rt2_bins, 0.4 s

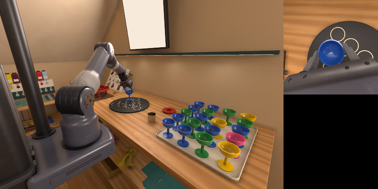R 635 424 110, 44 15 -88, 33 -94 0, 69. Base. Camera -67 -523 445, 64 70 -30, 73 -68 -2

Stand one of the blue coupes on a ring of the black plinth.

0 129 128 123 128 128 128 60 128 128 128
